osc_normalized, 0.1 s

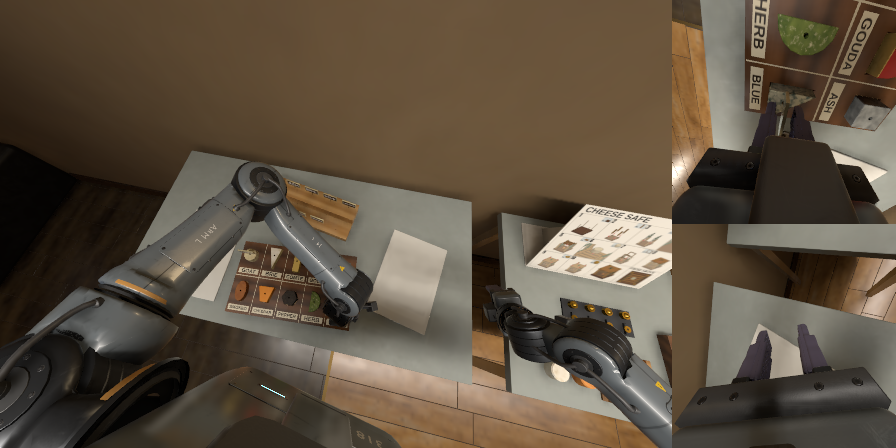R 408 -374 215, 49 -17 -86, -77 -54 -34, 36. L 223 13 85, 0 0 -100, 97 23 0, 22. Base. Head 22 69. Camera 212 21 865, 34 13 -93, 37 -93 0

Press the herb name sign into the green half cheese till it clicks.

[0.000, 0.000, 0.000, 0.000, 0.000, 0.000, 0.23, 0.005, 0.002, 0.081, 0.000, 0.000, 0.000, 0.53, 0.000, 0.000, 0.000, 0.000, 0.000]
